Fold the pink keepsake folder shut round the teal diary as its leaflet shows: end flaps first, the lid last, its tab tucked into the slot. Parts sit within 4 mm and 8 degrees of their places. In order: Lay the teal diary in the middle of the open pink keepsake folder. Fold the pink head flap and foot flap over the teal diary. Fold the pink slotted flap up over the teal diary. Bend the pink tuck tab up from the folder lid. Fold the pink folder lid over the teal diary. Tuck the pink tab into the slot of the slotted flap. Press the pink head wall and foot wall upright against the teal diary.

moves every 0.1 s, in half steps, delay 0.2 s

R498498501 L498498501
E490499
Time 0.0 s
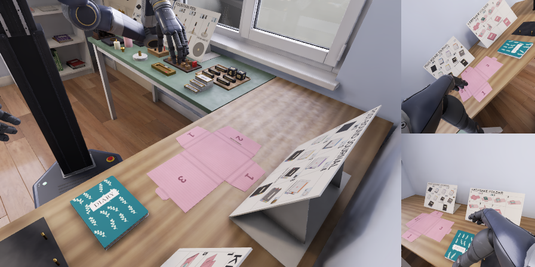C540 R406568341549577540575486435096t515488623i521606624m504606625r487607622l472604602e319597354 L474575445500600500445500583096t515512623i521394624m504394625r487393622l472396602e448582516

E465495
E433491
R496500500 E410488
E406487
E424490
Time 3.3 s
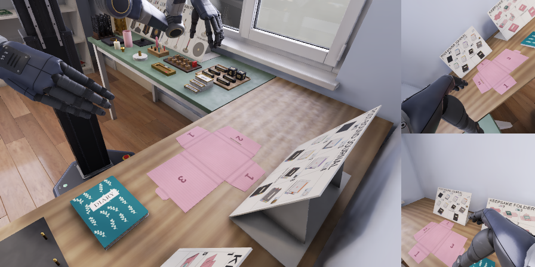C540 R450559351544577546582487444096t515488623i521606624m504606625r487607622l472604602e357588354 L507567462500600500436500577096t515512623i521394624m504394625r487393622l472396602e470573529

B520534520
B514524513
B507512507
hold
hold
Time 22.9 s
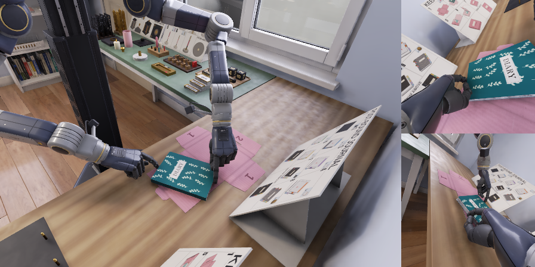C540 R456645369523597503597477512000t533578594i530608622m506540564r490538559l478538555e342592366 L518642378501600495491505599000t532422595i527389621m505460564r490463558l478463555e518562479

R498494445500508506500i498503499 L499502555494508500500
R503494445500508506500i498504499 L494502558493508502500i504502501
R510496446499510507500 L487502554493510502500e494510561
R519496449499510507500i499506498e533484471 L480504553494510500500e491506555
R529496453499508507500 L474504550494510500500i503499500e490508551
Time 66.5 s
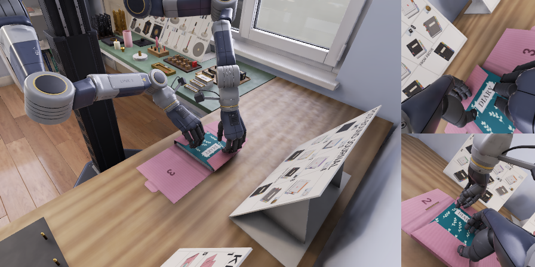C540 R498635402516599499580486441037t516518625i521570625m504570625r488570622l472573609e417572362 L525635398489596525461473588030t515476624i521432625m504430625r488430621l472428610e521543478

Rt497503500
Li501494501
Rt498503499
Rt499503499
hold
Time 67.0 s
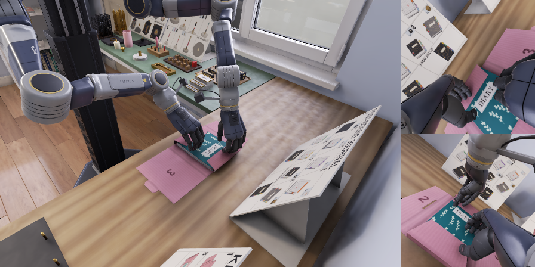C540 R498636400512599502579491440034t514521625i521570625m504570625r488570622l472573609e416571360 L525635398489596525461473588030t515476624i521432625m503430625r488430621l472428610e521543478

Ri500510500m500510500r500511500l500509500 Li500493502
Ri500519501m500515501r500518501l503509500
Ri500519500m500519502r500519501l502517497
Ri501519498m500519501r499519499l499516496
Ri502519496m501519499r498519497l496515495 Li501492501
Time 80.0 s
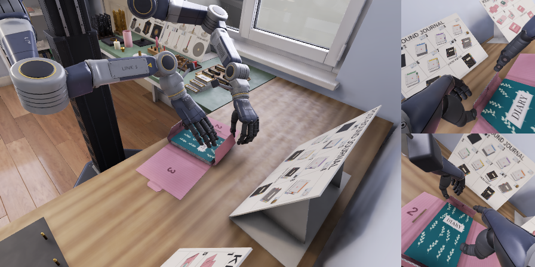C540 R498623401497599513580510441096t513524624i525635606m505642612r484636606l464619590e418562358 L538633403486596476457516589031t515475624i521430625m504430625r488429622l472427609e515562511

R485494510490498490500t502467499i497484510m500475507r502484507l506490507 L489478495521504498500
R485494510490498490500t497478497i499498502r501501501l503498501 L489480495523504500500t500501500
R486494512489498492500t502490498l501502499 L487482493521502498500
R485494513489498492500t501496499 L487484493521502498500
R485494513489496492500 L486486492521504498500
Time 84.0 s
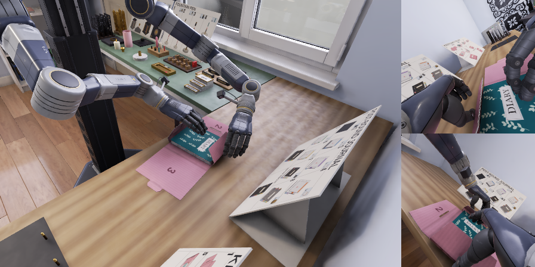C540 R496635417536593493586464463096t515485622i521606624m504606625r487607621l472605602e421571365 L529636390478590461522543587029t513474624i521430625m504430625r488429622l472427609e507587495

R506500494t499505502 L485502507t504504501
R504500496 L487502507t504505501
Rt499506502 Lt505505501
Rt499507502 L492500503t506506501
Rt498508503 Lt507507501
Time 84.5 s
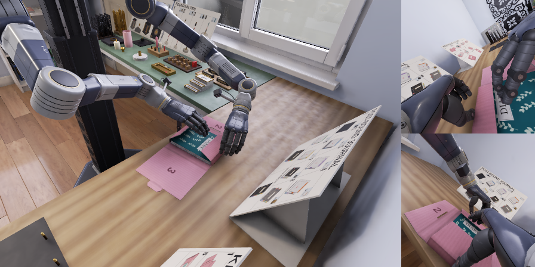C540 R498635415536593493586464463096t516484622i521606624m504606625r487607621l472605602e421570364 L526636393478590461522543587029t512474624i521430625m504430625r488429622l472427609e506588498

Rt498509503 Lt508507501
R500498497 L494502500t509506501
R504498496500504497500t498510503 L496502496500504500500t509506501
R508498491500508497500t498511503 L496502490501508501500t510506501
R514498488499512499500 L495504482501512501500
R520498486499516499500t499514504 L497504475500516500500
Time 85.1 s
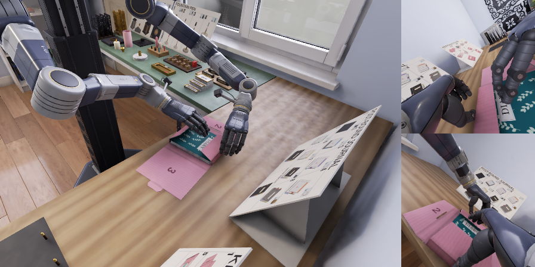C540 R498635415536593492585464462096t515483621i521606624m504606625r487607621l472605602e421570365 L526636392478589461524543587032t514477624i521430625m504430625r488429622l472427609e506588498

R521498487497516497500t500515505 L498504473501516501500
R518498487499516496500t500516505 L498502473501514501500t508503500
R506498497500510497500t500517505e510502513 L504502476500510500500
R493496504t500517505 L511504477t508502500
R492492506 L511508483
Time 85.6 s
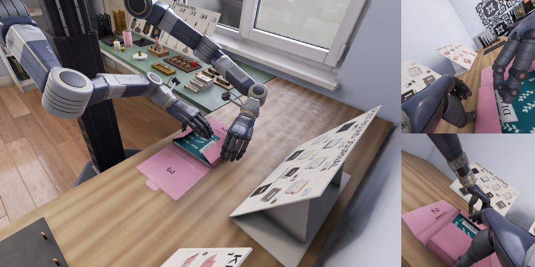C540 R502635413535593488579464451096t514485622i521606624m504606625r487607621l472605602e423573369 L527636386473590465536543583034t515479624i521430625m504430625r488429622l472427609e509584485

R497490503 L504512490t503500501
R504492496t500506501 L496508499t501500501
R508494491t500505501 L489504506t499500500
R510496487t500504501 L486504509t499499500
R508496489t500505501 L487504507t499500500
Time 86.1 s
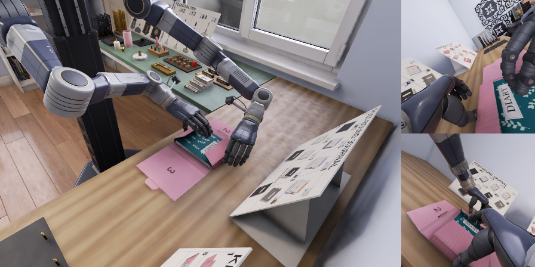C540 R502634413535593487579464451096t515493624i521606624m504606625r487607621l472605602e424572369 L529638383472590465536543583033t519478625i521430625m504430625r488429622l472427609e510583478

R506498491t499506502 L492502506t501501500
hold
hold
R500496497
R499496499 L496502499t504503501
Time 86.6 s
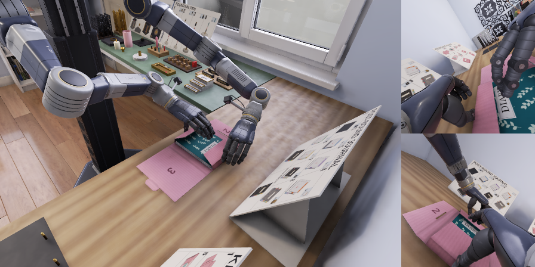C540 R503634412535593488579464451096t516486622i521606624m504606625r487607621l472605602e424572369 L528638384472590466536543583030t514475624i521430625m504430625r488429622l472427609e509584480

R494496506499498499500t498510503 L506500491499496501500
R487498513499496499500 L517498483500494500500t505503501
R479496516499494499500e501496499 L521496481499490499500e505488480
R473494513499494499500t499505501 L524492487497486497500t501502500
R470494502499494499500t499502500 L527490507496482496500
R467496491500492497500t500499499 L526490522496480496500t497499499
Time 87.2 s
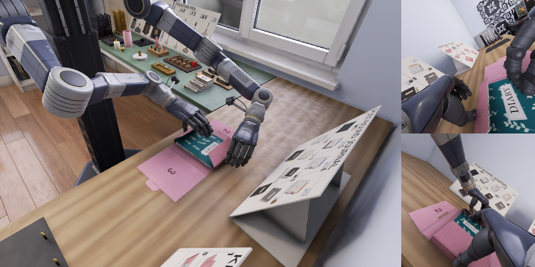C540 R501634414536593488580463453096t515494625i521606624m504606625r487607621l472605602e424572368 L531638381474590464533543584033t518478625i521430625m504430625r488429622l472427609e510583477

R467494485500490497500t500496499 L526492531497478494500t497498499
R467494479500488497500t501493499e473484468 L527492532497478494500
R464494465499484496500t501494499e460472453 L536490549496474493500t499499500
R461492451497480494500e442466442 L544490567494470492500
R478494445497478494500e441464446 L535492579496474493500
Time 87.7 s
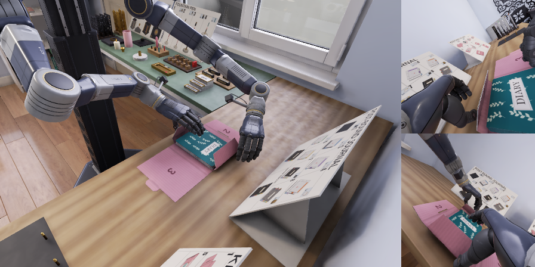C540 R493632411539592490583461460096t514491624i521606624m504606625r487607621l472605602e418570361 L540636386485589457519545587032t516477624i521430625m504430625r488429622l472427609e509585489

R505498446500476494500e451464458 L514496580499484496500
R532502447500478494500e470474476 L487502568
R547504454499482496500e484484488 L464508554
R548504465499486496500e501490499 L462512536
R538502475500492497500 L471512522
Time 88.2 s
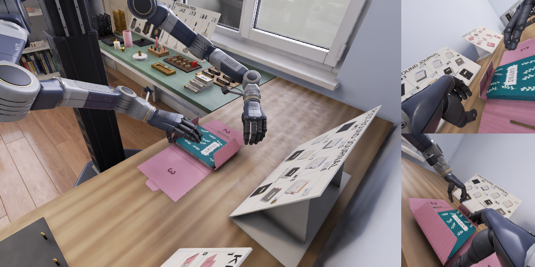C540 R492632398545589497587455478096t515488623i521606624m504606625r487607621l472605602e405561349 L546635406498588453504547588031t515476624i521430625m504430625r488429622l472427609e501590509

R525502488 L483514512
R517500497 L493516504
L497510500
R500500500
R499500499 L496504499
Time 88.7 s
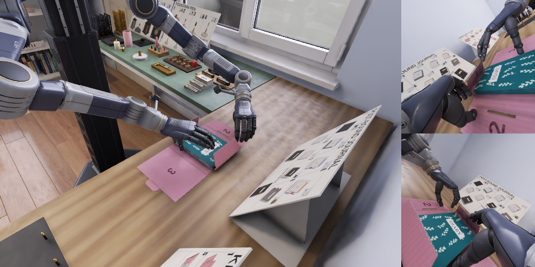C540 R501633392546589500587454484096t515488623i521606624m504606625r487607621l472605602e406560350 L540638411497588453505547588031t515476624i521430625m504430625r488429622l472427609e496593515

Lt500503501
hold
hold
Lt499504501
Lt499505501
hold
Lt500506501
hold
Lt500506501
Lt500507501
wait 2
Lt500507501
Lt500508501
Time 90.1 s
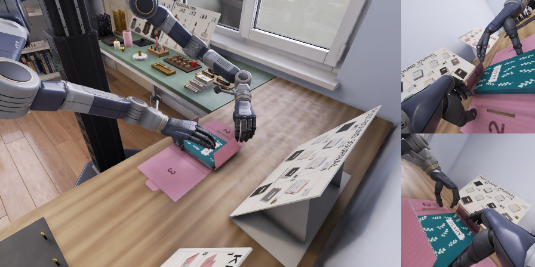C540 R502633392547588500587454484096t515488623i521606624m504606625r487607621l472605602e406560350 L540638411497588453505547588030t515475624i521430625m504430625r488429622l472427609e496593515

hold
hold
Lt500508501
hold
Lt500509501
hold
hold
hold
hold
Lt500509501
hold
hold
Lt500510501
hold
hold
hold
hold
hold
hold
hold
Lt500510501
hold
hold
hold
hold
hold
Lt501511501
hold
hold
hold
hold
hold
hold
hold
hold
hold
hold
hold
hold
hold
hold
hold
hold
Lt500511501
hold
hold
hold
hold
hold
hold
hold
hold
hold
Lt500510501
hold
hold
hold
hold
hold
Lt501510501
hold
hold
hold
hold
hold
hold
Lt501509501
hold
hold
hold
hold
hold
hold
hold
hold
hold
hold
hold
hold
hold
hold
hold
hold
hold
hold
hold
hold
Lt500509501
hold
hold
hold
Lt501508501
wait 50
Lt500508502
hold
hold
hold
hold
Lt500509500
hold
hold
Lt500509501
Lt500509501
hold
Lt500510501
hold
hold
hold
hold
hold
hold
hold
hold
hold
hold
hold
Lt501509501
hold
hold
hold
hold
hold
hold
hold
hold
hold
hold
hold
hold
hold
hold
hold
hold
R501498501
R504498504
R506498506
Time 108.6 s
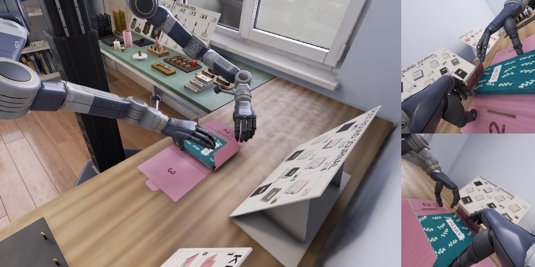C540 R502633392547588500587454484096t515488623i521606624m504606625r487607621l472605602e406560350 L540638411497588453505547588031t515476624i521430625m504430625r488429622l472427609e496593515

R507500504
hold
hold
hold
hold
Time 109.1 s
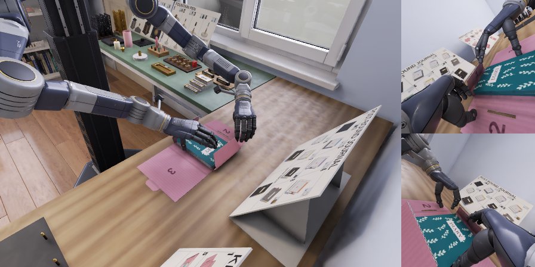C540 R504633393547588500587454484096t515488623i521606624m504606625r487607621l472605602e408560351 L540638411497588453505547588031t515476624i521430625m504430625r488429622l472427609e496593515

R494494497 L497496500
R489484497 L499482499
R479462505500506503500e501464493 L505460486501506501500t500507501e531472491
R468444516502514507500e514444497 L512444470500514503500t499497500e550458471
R461446532502522513500e530444509 L516448454501520504500t499493499
R460458542503528517500e541464523 L515460445501524504500t500493499
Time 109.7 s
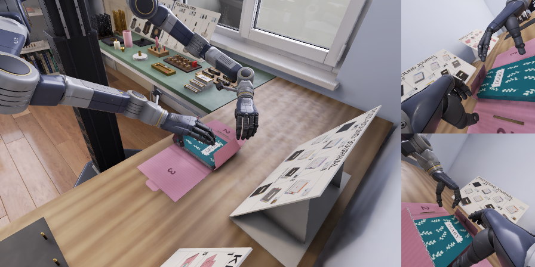C540 R501627394545589498587455481096t515488623i521606624m504606625r487607621l472605602e407557350 L541633409495589454507546588039t516484625i521430625m504430625r488429622l472427609e498591515

R468476544502530518500e551480533 L500472439501524504500
R482494541503532520500 L484480442501524504500t500498500
R503516537503532520500 L465492455503520503500
R516528529505530518500 L456496468503516503500
R513520518503518511500 L467500485
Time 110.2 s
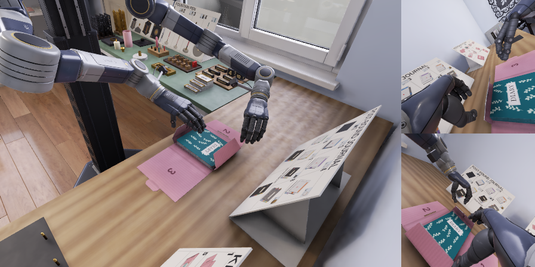C540 R493620403531595492586468459096t515488623i521606624m504606625r487607621l472605602e418548356 L542625396482589458523545586032t515477624i521430625m504430625r488429622l472427609e511581497

hold
L496500501
hold
L497498500
hold
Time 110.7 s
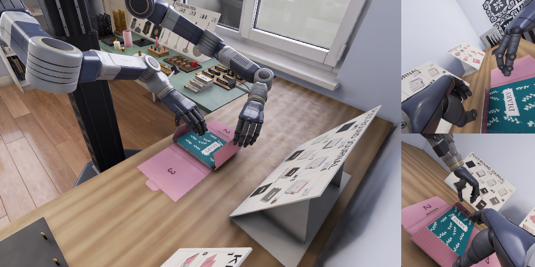C540 R495624407521597490581477447096t515488623i521606624m504606625r487607621l472605602e425553363 L536625392478589460528545585031t515476625i521430625m504430625r488429622l472427609e511581493

hold
hold
hold
hold
hold
R497500500500502500500
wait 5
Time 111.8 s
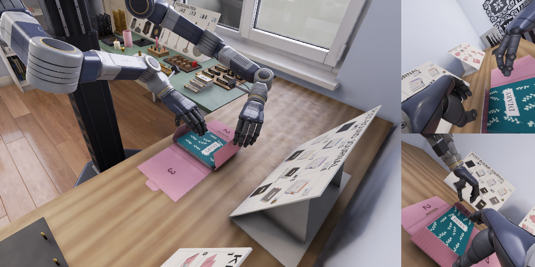C540 R495624407521597490581477446096t515488623i521606624m504606625r487607621l472605602e425553363 L536625392478589460528545585031t515476625i521430625m504430625r488429622l472427609e511581493

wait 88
R504500496 L490504507
R510504490 L482510513500502500500
R512506484501502501500e500498500 L479510516
R514506483503502503500e501496501 L480508514
R514506483503502506500 L483510514
R512508484503502506500 L485512513
R512510484503504506500 L486514512
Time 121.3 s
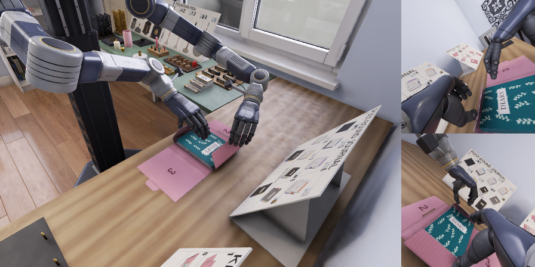C540 R499626404520598490581478445096t515488623i521606624m504606625r487607621l472605602e425552363 L533627395478589460529545585031t515476624i521430625m504430625r488429622l472427609e509583497

R512514484503504506500 L486516509e496506507
R513516487503502506500 L490514507e497504506
R510516490503502506500 L492512506e497504503
R507516490503504506500 L493512504
R506516491501504504500 L494510503t500501500
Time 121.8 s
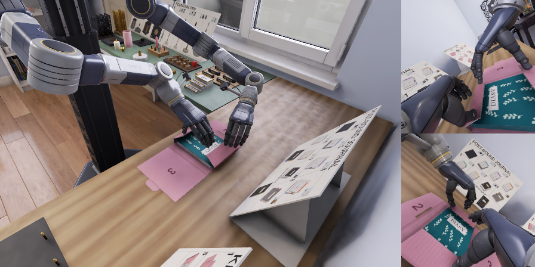C540 R502629400514599493580484443096t515488623i521606624m504606625r487607621l472605602e425554363 L530631397478589460529545585031t515476624i521430625m504430625r488429622l472427609e508585500

R504516493501502504500 L496508501t500502500
R504516493503502506500
R501514493503504506500 L497502500
R500512494503504506500e506504508 Lt501502500
R497514497504504507500t499500500e507498507
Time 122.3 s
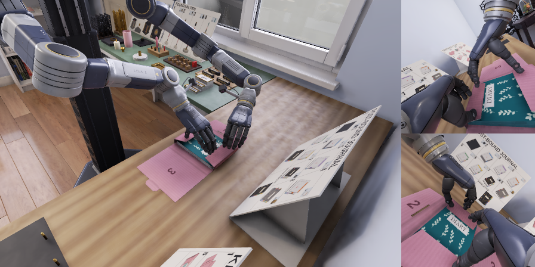C540 R504633398508600495580490440096t515488623i521606624m504606625r487607621l472605602e426556365 L529634398478589460529545585031t515476624i521430625m504430625r488429622l472427609e507586500

R497514497506504508500e507502507
Re500508503
hold
Lt500502501
Lt500502501
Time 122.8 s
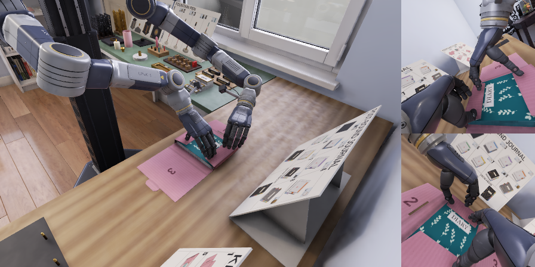C540 R504637397501600499578498437096t515488623i521606624m504606625r487607621l472605602e427557366 L529634398478589460529545585031t515476624i521430625m504430625r488429622l472427609e507586500

hold
R496504501501500501500 L496500501
R494504503m499500500 L497496506
L507484518497496500500t500503500
R494504503 L522470532494494497500
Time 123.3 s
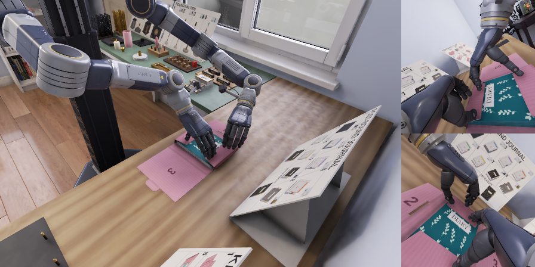C540 R504637397501600499578498437096t515488623i521606624m504607625r487607621l472605602e427557366 L529634398478589460529545585031t515476624i521430625m504430625r488429622l472427609e507586500

Rt500499499 L539474549490492496500t500499500
Rm500499501 L551488563490490496500e486506534
Rt501498499m500498501 L552504564491490497500t500498500e489506526
L550514557491492497500e495502511
Rm500497501 L546522547494494497500
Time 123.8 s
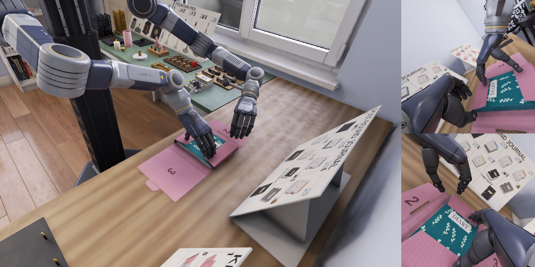C540 R504637397501600499578498437096t514489623i521606624m504608625r487607621l472605602e427557366 L537630409482587454525549583032t515477625i521430625m504430625r488429622l472427609e504587508

L540524542
Rt501500500m500497501 L523516525
Rt501501500 L507504507499500499500
Rt501502500
Rt501503500m500496501
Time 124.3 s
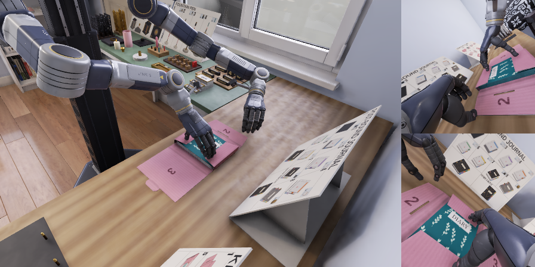C540 R504637397501600499578498437096t515487622i521606624m504608625r487607621l472605602e427557366 L549635421486585449522553582032t515477625i521430625m504430625r488429622l472427609e503588508

Rt501504501
hold
Rm500495501
Rt501502501
hold
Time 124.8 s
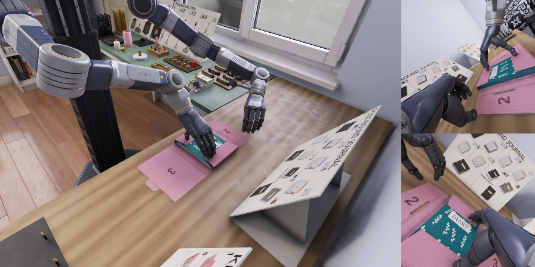C540 R504637397501600499578498437096t515490623i521606624m504608625r487607621l472605602e427557366 L549635420486585449522553582032t515477625i521430625m504430625r488429622l472427609e503588508

Rm500495501
hold
Rm500494501
hold
hold
Rt501501500
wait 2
Rm500494502
Rt501501500
hold
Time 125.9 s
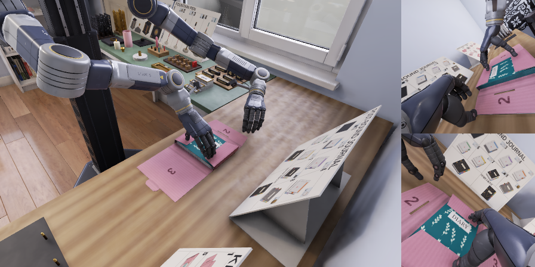C540 R504637397501600499578498437096t516491623i521606624m504607625r487607621l472605602e427557366 L549635420486585449522553582032t515477625i521430625m504430625r488429622l472427609e503588508

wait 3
Rt501502501m500495501
hold
Rt500502501
Rt500501500
Rm500495500
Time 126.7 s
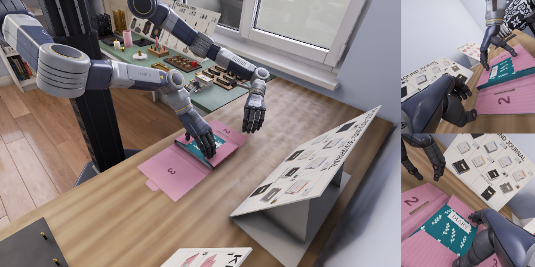C540 R504637397501600499578498437096t516491623i521606624m504606626r487607621l472605602e427557366 L549635420486585449522553582032t515477625i521430625m504430625r488429622l472427609e503588508

hold
hold
hold
Rm500497501
hold
hold
Rt500501500
Rm500498501
hold
hold
hold
Rm501498501
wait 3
Rt499501500m500499500
